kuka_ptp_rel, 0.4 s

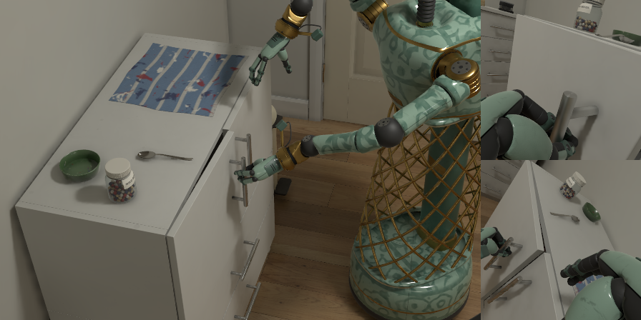R joints 153 28 42 107 -74 -52 63, 438 -128 953, -1 0 -100, 100 0 -1, 81, tips 13 -10 103, 18 89 104, 3 90 105. L joints 72 6 75 57 1 36 -11, 593 -35 755, 48 -72 -50, -83 -55 0, 0, tips 13 -39 102, 18 -43 106, 3 -39 104. Torso joints 560. Camera 1269 1396 2129, -33 -69 -64, -88 46 -5

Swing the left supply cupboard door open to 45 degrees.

R: PTP_REL {A1 0.07, A2 0.34, A3 -0.09, A4 0.02, A5 0.01, A6 -0.02, A7 -0.34}
L: PTP_REL {A1 0.10, A2 19.20, A3 0.47, A4 21.48, A5 -6.61, A6 -1.85, A7 -0.25}
L: SET_thumb({thumb_x -0.6, thumb_y -1.2, thumb_z -0.5})
L: SET_index({index_x 0.0, index_y 2.7, index_z -2.2})
L: SET_middle({middle_x 0.4, middle_y 1.1, middle_z -0.6})
